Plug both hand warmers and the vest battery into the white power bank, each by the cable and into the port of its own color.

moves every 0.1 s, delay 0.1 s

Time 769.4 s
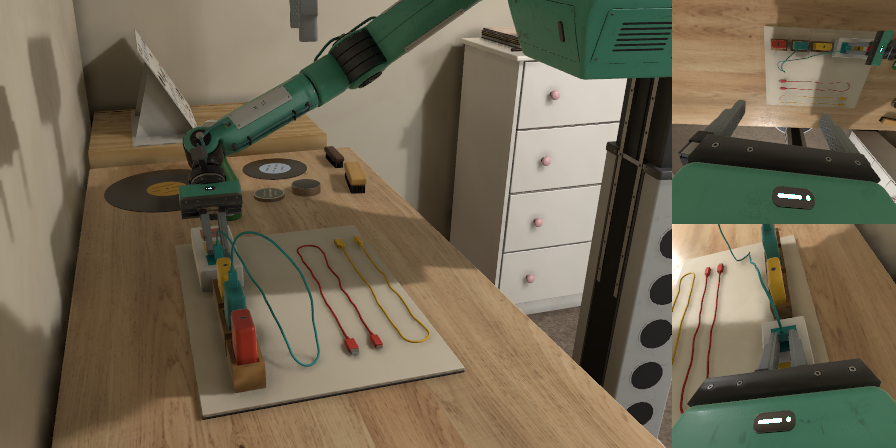C524 R449632520521563425404501474015e512560603 L490529463500600501485499599110e554488395

hold
hold
R502498501500499500519 L504504502500500500460
L505512504500500500460
R501496503 L506525505500500500460
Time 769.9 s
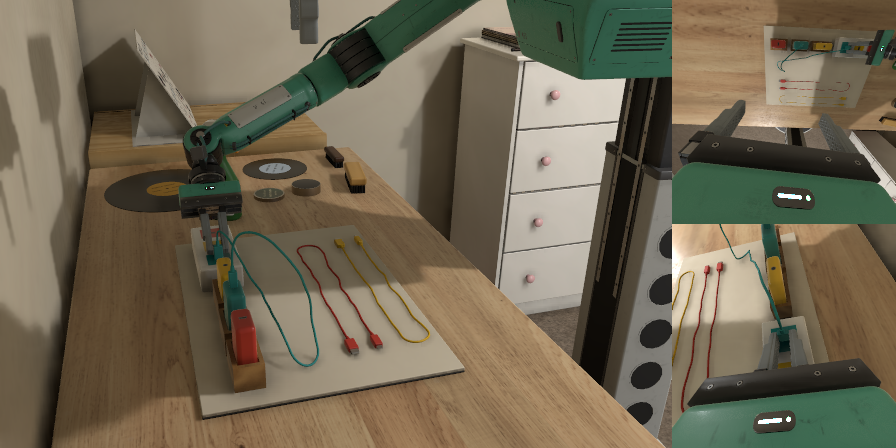C524 R449632520521564426404501473027e512560604 L491530463500600501485499599100e554488395

R500494506 L507536506500498501460
R498487510 L508546507499490504464
R499478514 L509553507498482508500e504519495
R506464513504500501500 L509554506497478509500
R516451510508500503500 L510553506496476509500
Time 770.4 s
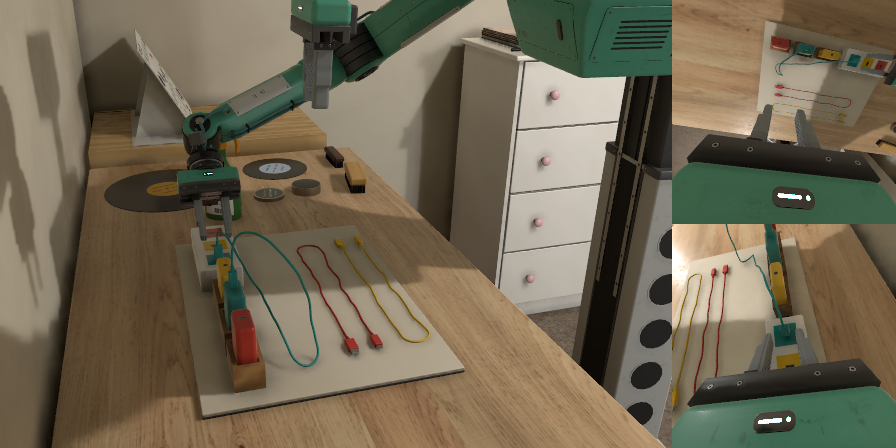C524 R448625525521564427404501473034e512558609 L494554466493600498467500594034e555497393

R528450517509500503500 L509553507495475509500
R537455526509500502500 L508553506494474510500e487523510
R543462535508500502500 L508553505493473509500
R546469540506500501500 L508551505492473508500
R546475544505500501500 L508551504491472508500
